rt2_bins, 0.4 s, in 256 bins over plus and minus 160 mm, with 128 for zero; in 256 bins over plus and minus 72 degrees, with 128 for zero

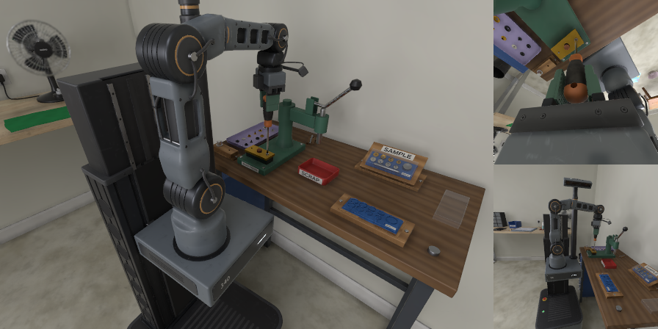R 65 334 1071, 0 0 -100, 84 -55 0, 31. Base. Camera 467 -342 1345, -50 69 -53, 81 58 -1

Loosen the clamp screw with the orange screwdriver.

0 128 127 128 128 128 217 252 128 128 128
